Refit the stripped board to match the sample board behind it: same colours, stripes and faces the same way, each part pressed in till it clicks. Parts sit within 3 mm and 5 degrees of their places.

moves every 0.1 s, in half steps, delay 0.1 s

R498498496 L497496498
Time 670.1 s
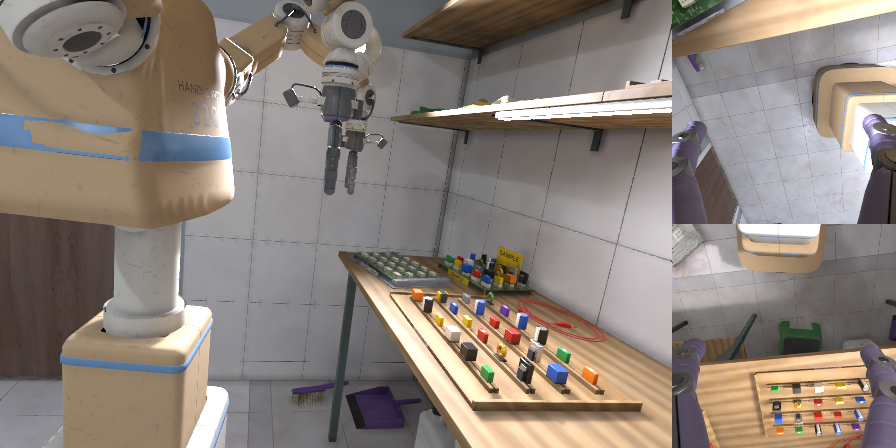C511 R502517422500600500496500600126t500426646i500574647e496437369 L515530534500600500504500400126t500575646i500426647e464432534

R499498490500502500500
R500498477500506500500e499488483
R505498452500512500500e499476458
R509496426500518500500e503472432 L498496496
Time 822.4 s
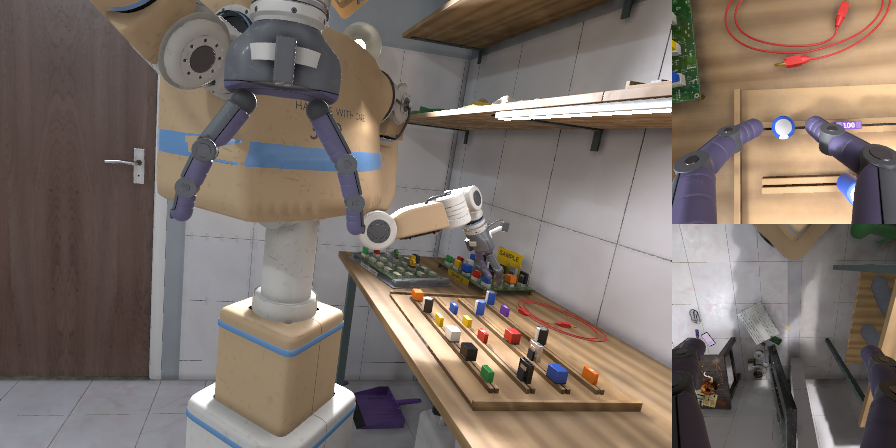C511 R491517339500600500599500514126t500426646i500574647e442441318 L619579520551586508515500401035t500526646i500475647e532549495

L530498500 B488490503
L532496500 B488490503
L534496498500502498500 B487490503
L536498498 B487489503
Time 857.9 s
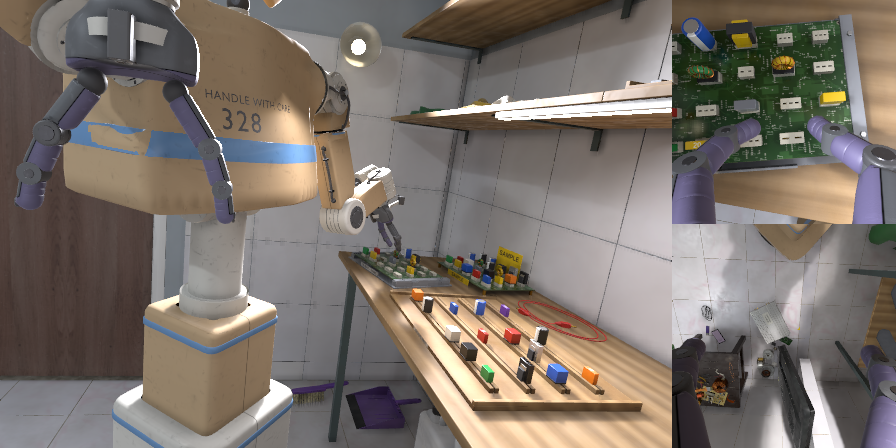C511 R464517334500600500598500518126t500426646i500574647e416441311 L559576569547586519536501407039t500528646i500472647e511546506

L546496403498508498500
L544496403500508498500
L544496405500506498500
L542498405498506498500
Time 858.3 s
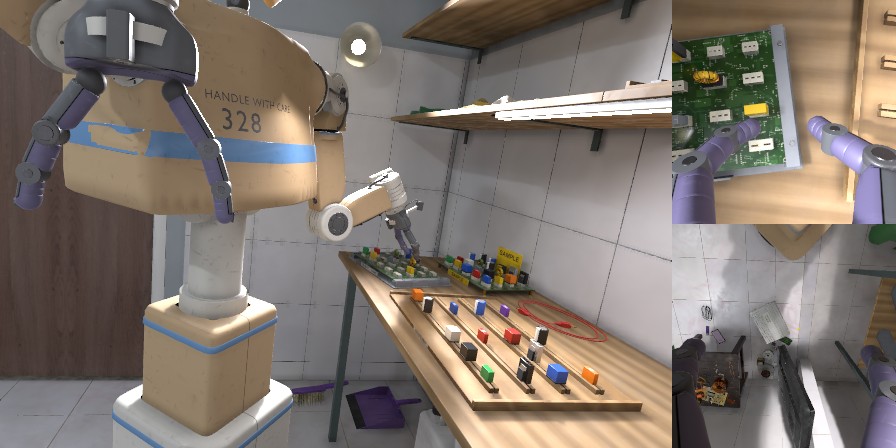C511 R463517334500600500598500518126t500426646i500574647e415441311 L569576548548586517532501405039t500528646i500472647e502548499

L540498401498506498500
L536498401498506498500
L534498397498508498500
L532498397498508498500
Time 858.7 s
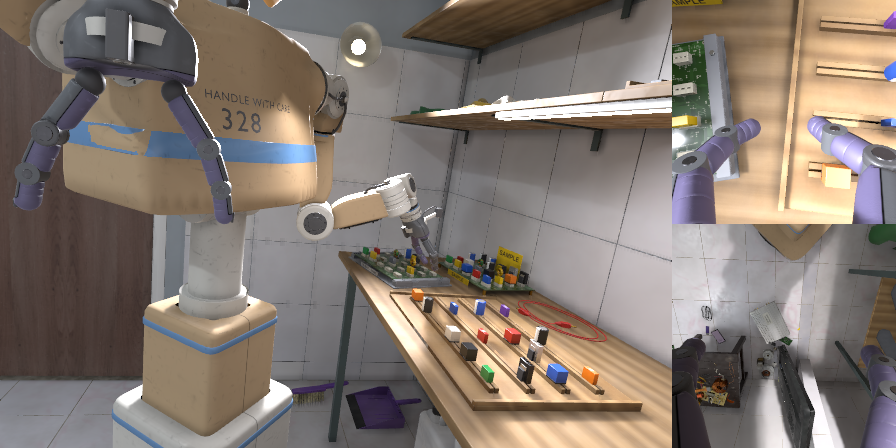C511 R463517334500600500598500518126t500426646i500574647e415441311 L578576527549586515529501404039t500528646i500472647e494549506

L530500395498508500500
L526500397498508500500
L524500396498508500500
L522500394498506500500
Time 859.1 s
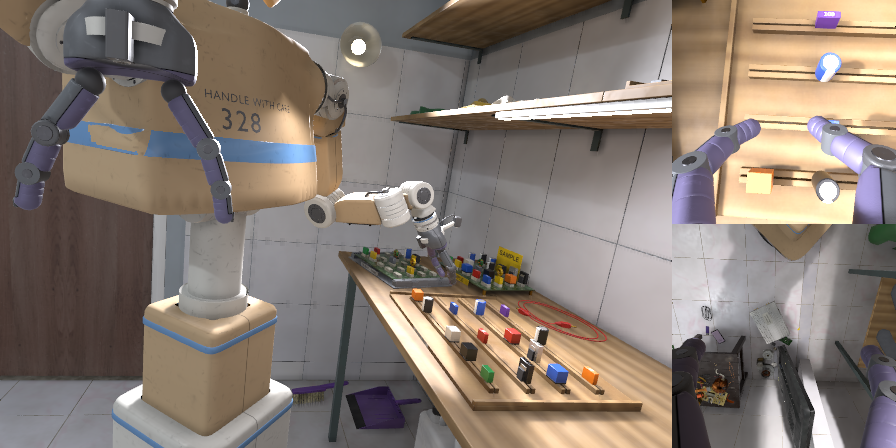C511 R463517334500600500598500518126t500426646i500574647e415441311 L584577505550586513524501403039t500528646i500472647e503543525

L520500396498506500500
L520500396498508500500
L518500398498508500500
L518500400498506500500
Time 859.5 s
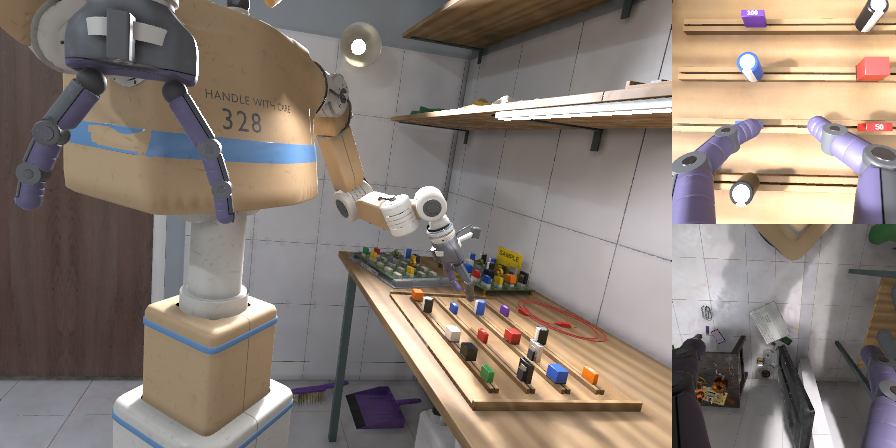C511 R464517334500600500598500518126t500426646i500574647e415441311 L589579483550586511520501402039t500528646i500472647e521538524

L516498410498506500500
L513498426
L507498452498504500500
L503498470
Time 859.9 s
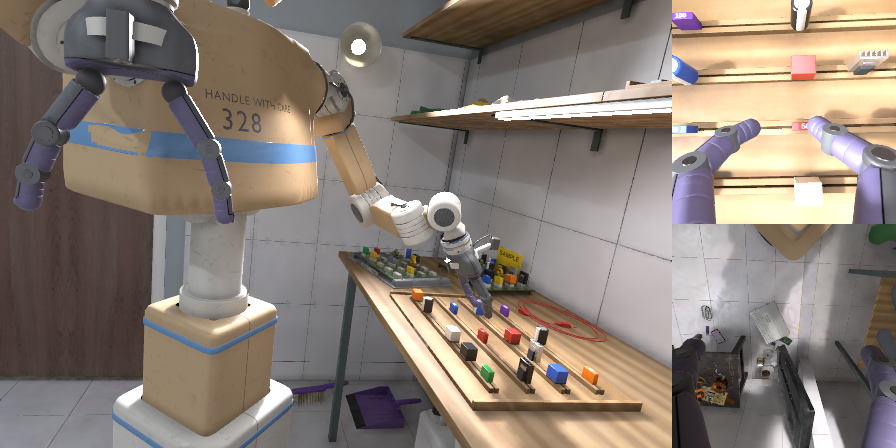C511 R463517334500600500598500518126t500426646i500574647e415441311 L592580464550586509516501401039t500528646i500472647e529537511

L500498488
hold
hold
hold
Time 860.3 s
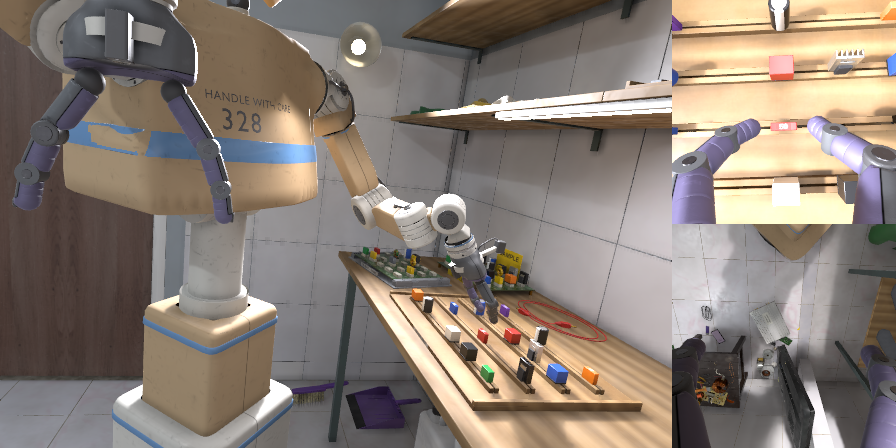C511 R463517334500600500598500518126t500426646i500574647e415441311 L593580460551586508515500401039t500528646i500472647e530538508

hold
L500498504
hold
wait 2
L498508502t500499500i500501500
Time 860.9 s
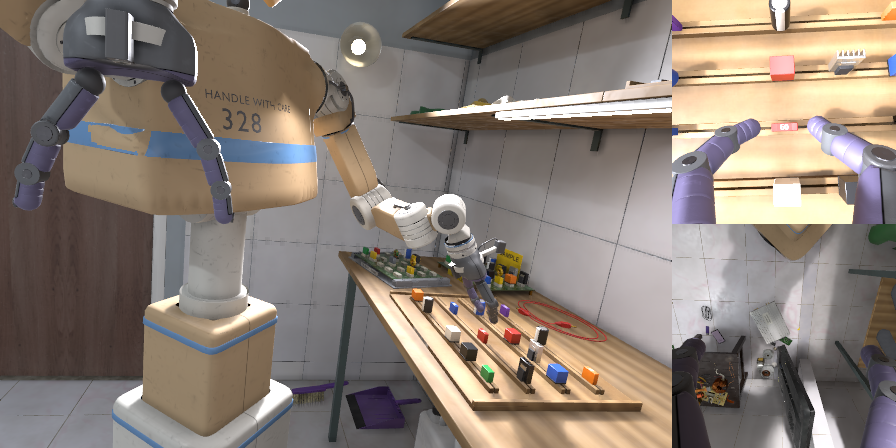C511 R463517334500600500598500518126t500426646i500574647e415441311 L593580460550586508515500401039t500528646i500472647e530538508

L498522502
L498538502
L498546502500500498500
L498542502
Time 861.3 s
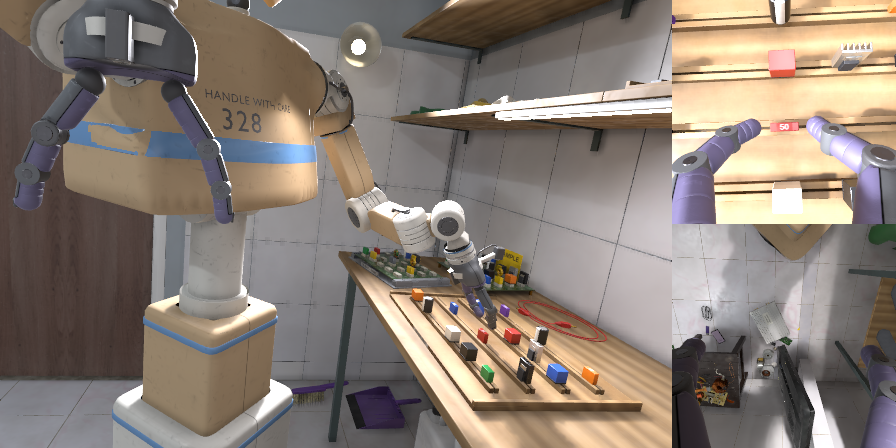C511 R463517334500600500598500518126t500426646i500574647e415441311 L593585460550586508515500401037t500527646i500473647e526541506

L498526502
L498512502
hold
hold
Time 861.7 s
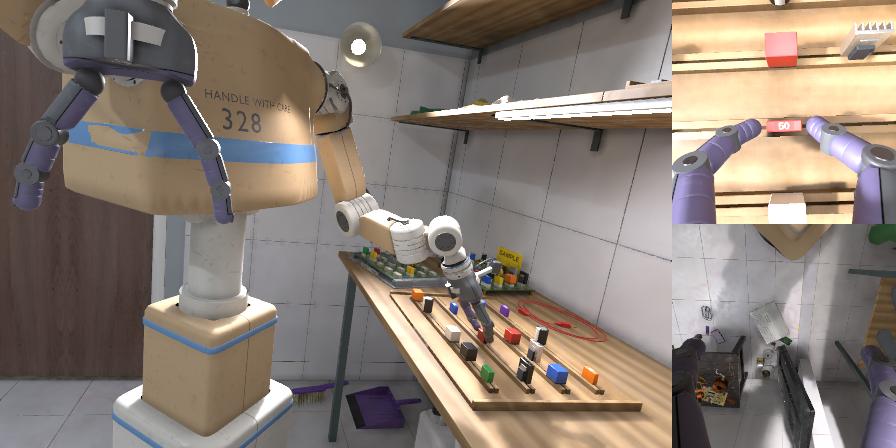C511 R463517334500600500598500518126t500426646i500574647e415441311 L593592460551586508515500401037t500527646i500473647e520543503

Lt500495500i500505500
hold
Lt500495500i500505500
Lt500495500i500505500
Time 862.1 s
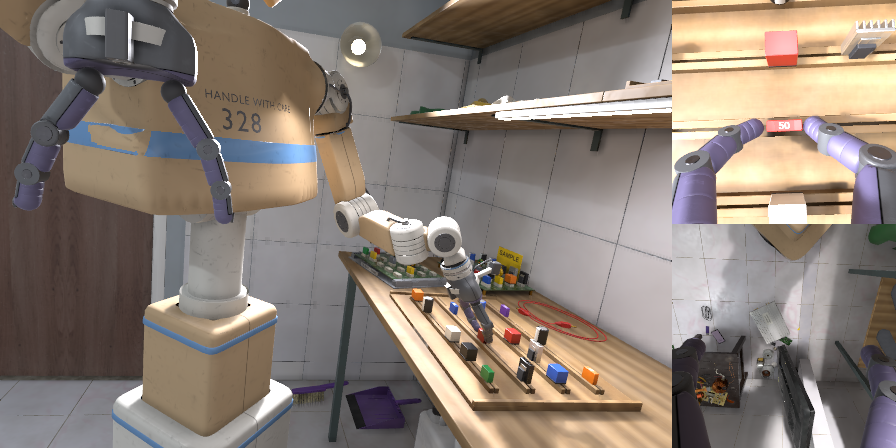C511 R463517334500600500598500518126t500426646i500574647e415441311 L593592460551586508515500401031t500524646i500476647e520544503

Lt500495500i500505500
Lt500495498i500508498
Lt500483493i500525489
Lt500474487i500538479
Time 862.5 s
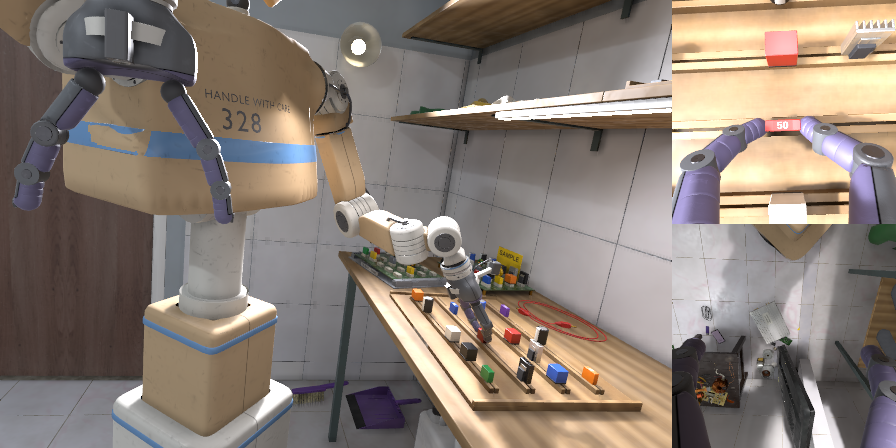C511 R463517334500600500598500518126t500426646i500574647e415441311 L593592460551586508515500401025t500520646i500479647e520544503

L500496502t500474487i500538479
L498484502t500473487i500539479
L498468502t500472486i500540477
L500446502i500541477
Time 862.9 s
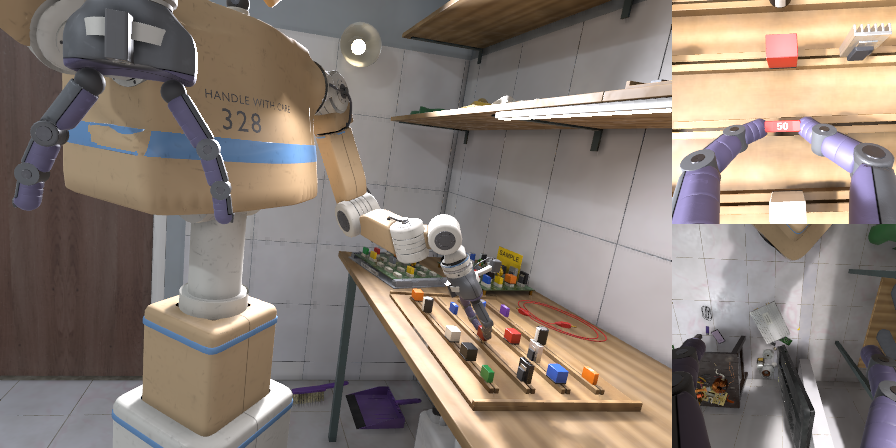C511 R463517334500600500598500518126t500426646i500574647e415441311 L592590460551586508515500401022t500519645i500480646e521543503

L502430508
L501436526500498502500
L501452546500496502500
L501472572500494500500
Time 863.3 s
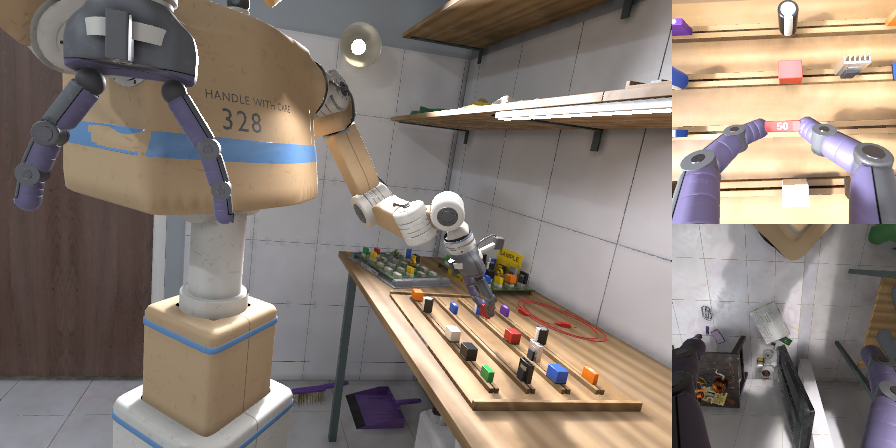C511 R463517334500600500598500518126t500426646i500574647e415441311 L593578463551586508516500401022t500519645i500480646e531537510

L504484596500494500500
L502490608500494500500
L500492610500494500500
L496494612502492500500
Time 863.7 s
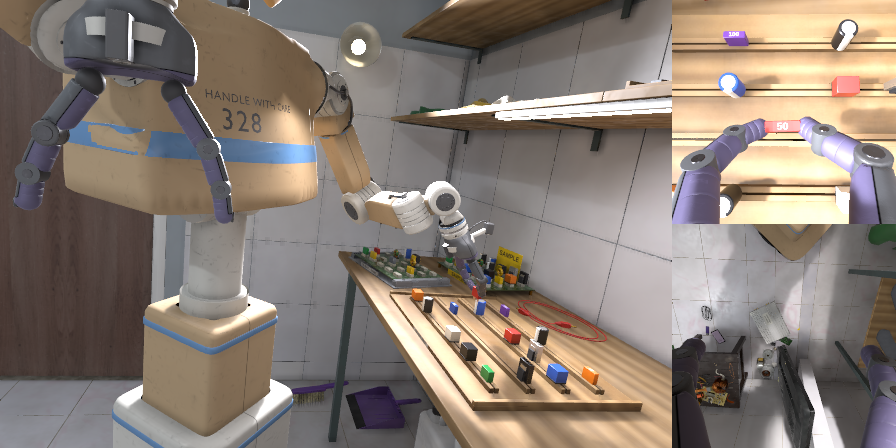C511 R463517334500600500598500518126t500426646i500574647e415441311 L593575483551586509520499402022t500519645i500480646e525537520

L492494614502492500500
L486494612502492500500
L480496612502492500500
L472498611502492498500
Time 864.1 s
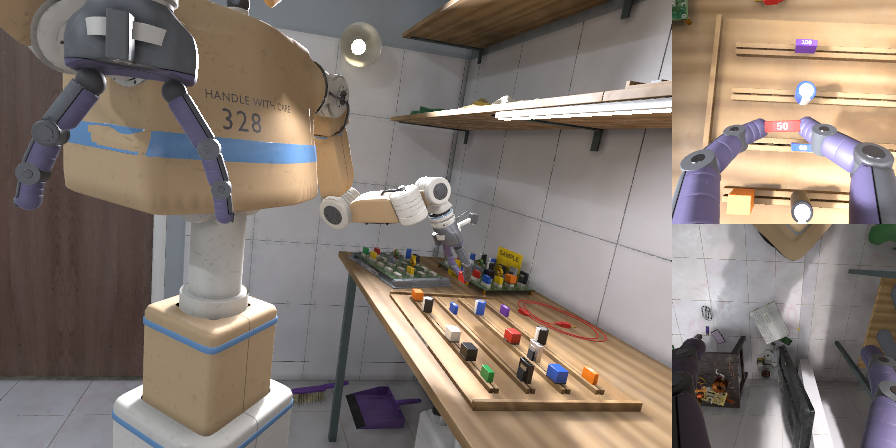C511 R463517334500600500598500518126t500426646i500574647e415441311 L591573506550586511524499403022t500519645i500480646e511542521

L464500609504492500500
L454502605504492500500
L448502601502492500500
L440504599502492500500
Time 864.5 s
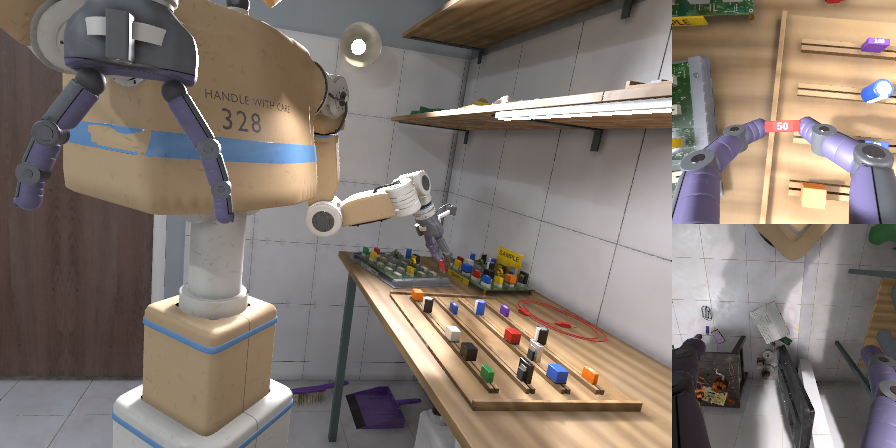C511 R463517334500600500598500518126t500426646i500574647e415441311 L583573528550586514529499404022t500519645i500480646e501547512

L436506593502492500500
L430508591502490502500
L426508585502490502500
L424508580502492502500
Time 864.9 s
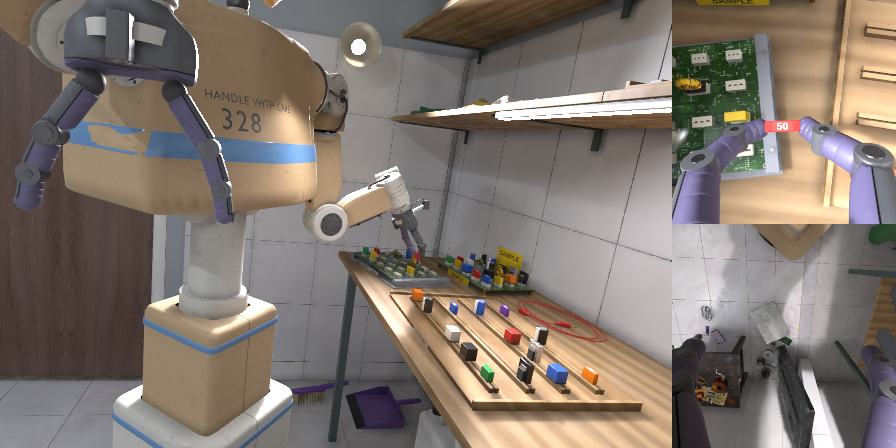C511 R463517334500600500598500518126t500426646i500574647e415441311 L570574548549586517534499406022t500519645i500480646e501549501

L422508578502494502500e512498508
L431508567500494502500
L443506555500494502500
L459504537
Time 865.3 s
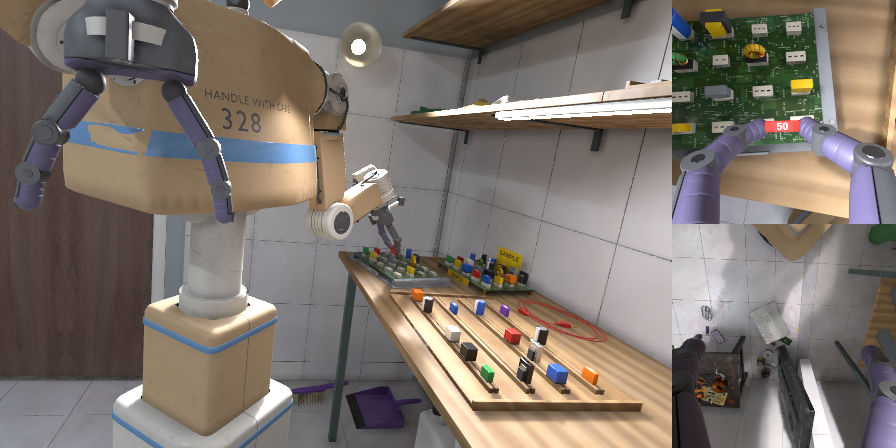C511 R463517334500600500598500518126t500426646i500574647e415441311 L555575563548585519538499408022t500519645i500480646e504548501

L474502523
L486500510500498502500
hold
hold
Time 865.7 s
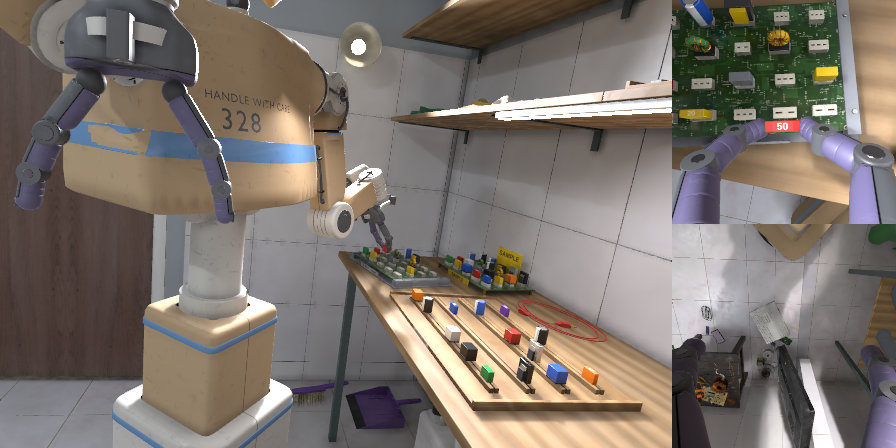C511 R463517334500600500598500518126t500426646i500574647e415441311 L550576567547586520540500408022t500519645i500480646e505548504

hold
hold
hold
L498500500
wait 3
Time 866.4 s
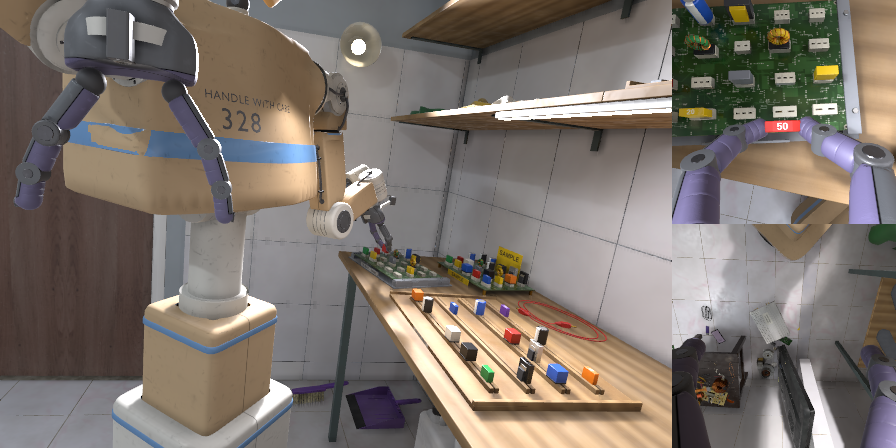C511 R463517334500600500598500518126t500426646i500574647e415441311 L550576567547586520540500408022t500519645i500480646e504548503

L506500504
L514504508
L522514510
L524524512
L516534508
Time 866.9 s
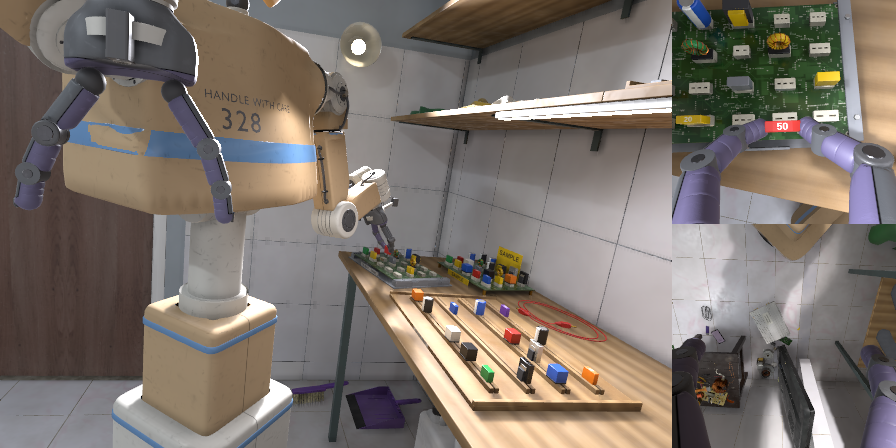C511 R463517334500600500598500518126t500426646i500574647e415441311 L553578568547586520540500408022t500519645i500480646e509547503

L504538504502498500500
L498532500
L498522498
L498516500
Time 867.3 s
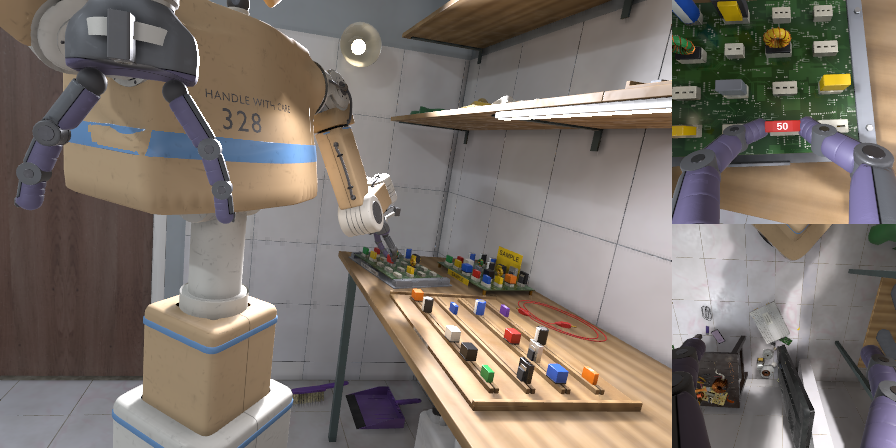C511 R464517334500600500598500518126t500426646i500574647e415441311 L555585569548585521540500408022t500519645i500480646e524542498

L498514502
L500516502
L500518502
L500518500
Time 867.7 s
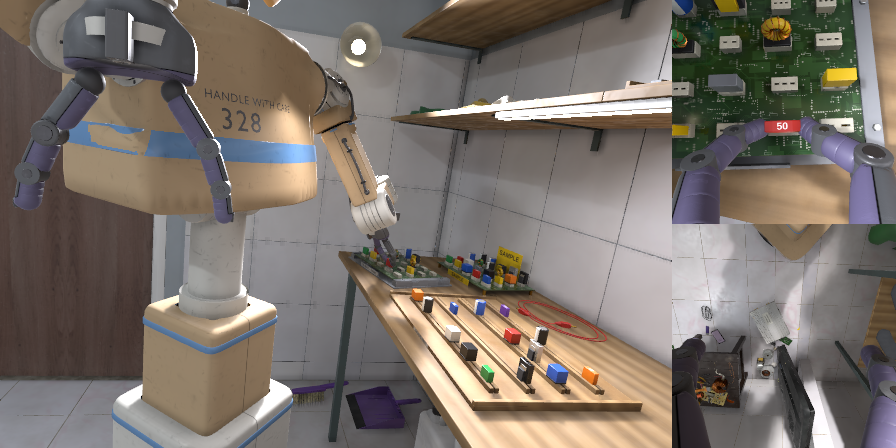C511 R463517334500600500598500518126t500426646i500574647e415441311 L555588569548585521540500408022t500518645i500480646e531539496

L500516500i500542475
L502510502498500500500
L500508502t500472486
L498500502t500471485i500543474
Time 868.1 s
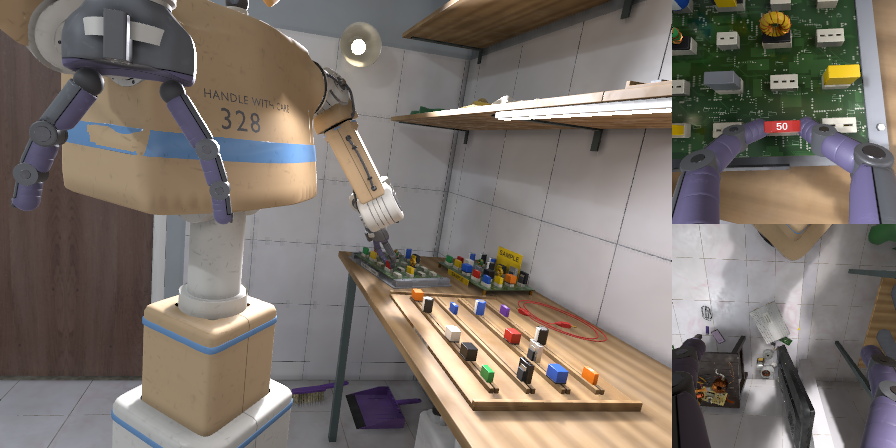C511 R463517334500600500598500518126t500426646i500574647e415441311 L555590569548585522540501408022t500518645i500480646e533537496

L498494500
hold
hold
hold
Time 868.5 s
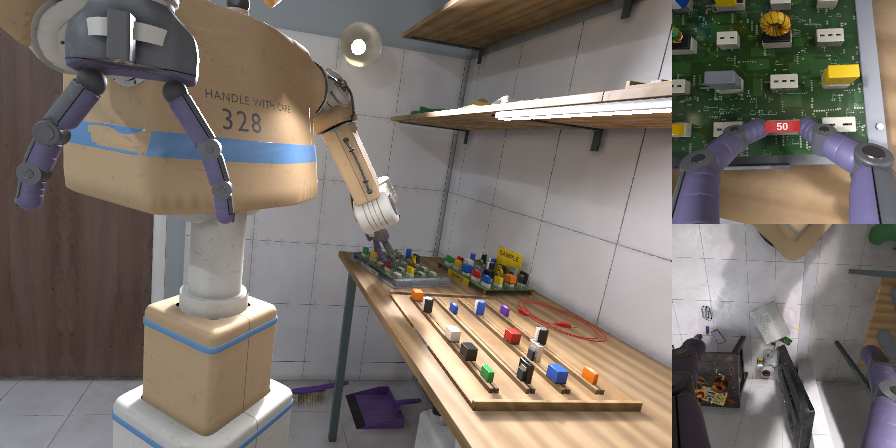C511 R464517334500600500598500518126t500426646i500574647e415441311 L555589569547586521540500408022t500519645i500480646e531538496

hold
hold
L500502502
L500506502
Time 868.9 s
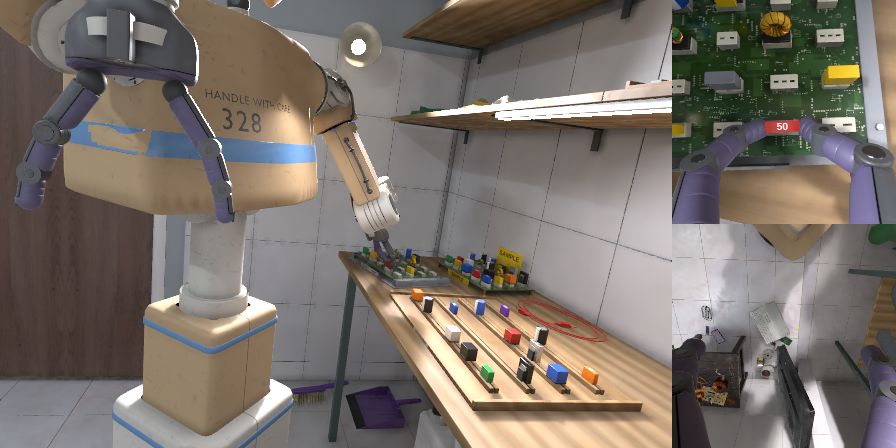C511 R463517334500600500598500518126t500426646i500574647e415441311 L555589569547586521540500408022t500519645i500480646e531538496

L498502500
L498498500t500477490i500534483
Lt500492497i500513496
Lt500501500i500499500
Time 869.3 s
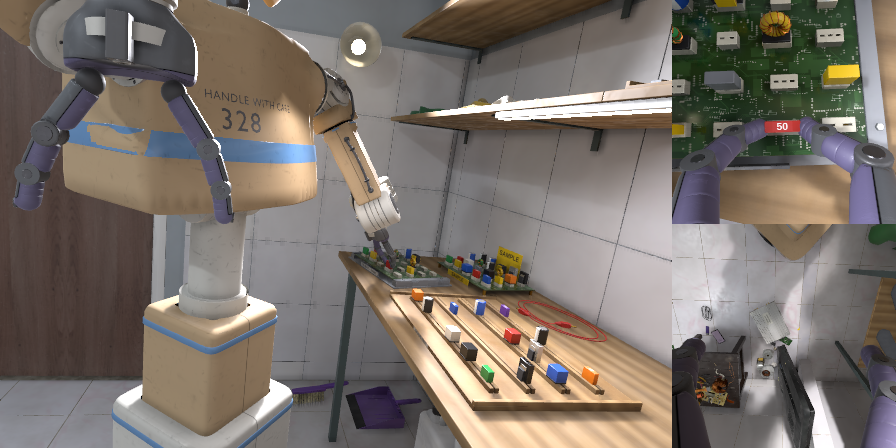C511 R463517334500600500598500518126t500426646i500574647e415441311 L555589569547586521540500409022t500519645i500480646e532538496

Lt500503500i500497500
Lt500504500i500496500
Li500498500
hold
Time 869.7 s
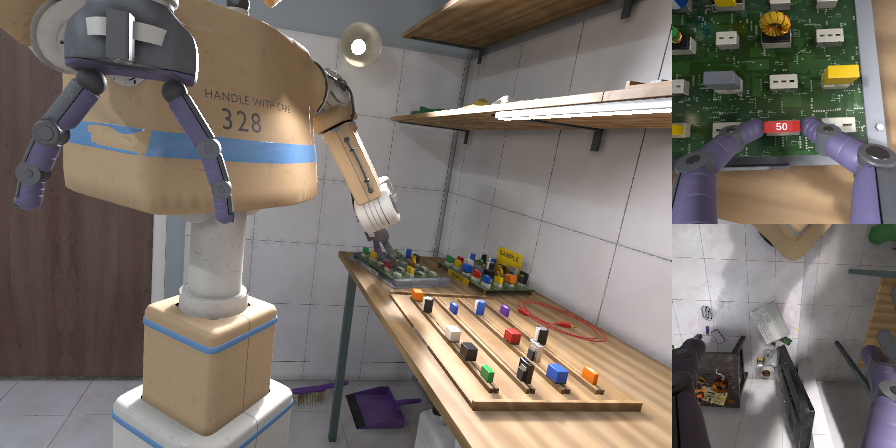C511 R463517334500600500598500518126t500426646i500574647e415441311 L555590569547586521540500408030t500523645i500476646e532538496

Lt500502500
L498494502t500502500i500499500
L498482502
L498468502t500504501i500497501
L500450498
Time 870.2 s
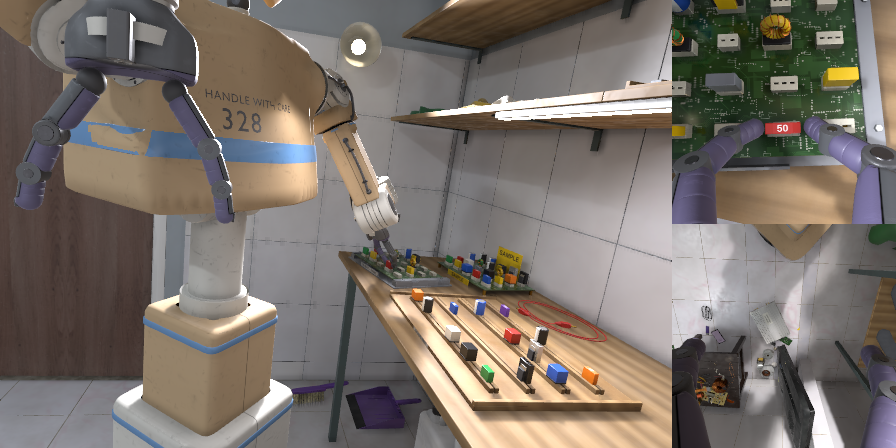C511 R464517334500600500598500518126t500426646i500574647e415441311 L555588569547586521540500409033t500525645i500475646e529539497

L508438490i500497500e397540530
L523450468500504498500t500501500e424524511
L543470449498508498500e462510491
L561484431498510498500e480506480
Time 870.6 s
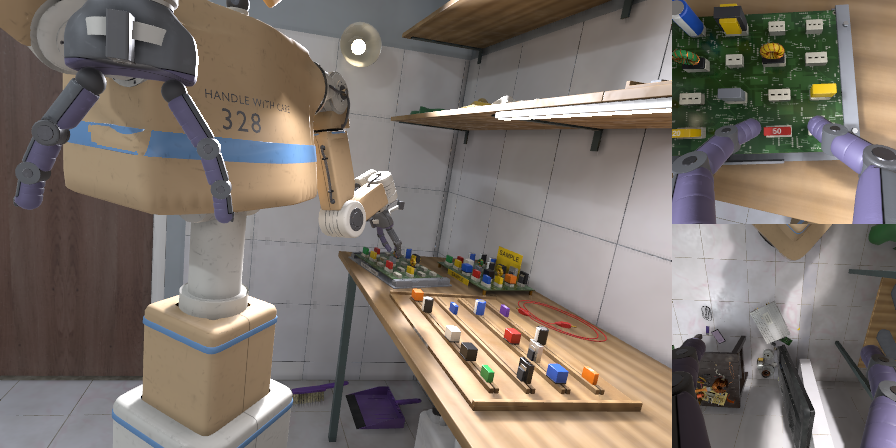C511 R463517335500600500598500518126t500426646i500574647e415441311 L558578566547586521540501408039t500528646i500472646e511547501

L568492417500512498500e482504478
L564494411500512498500
L562496405500512498500
L554498403500510498500
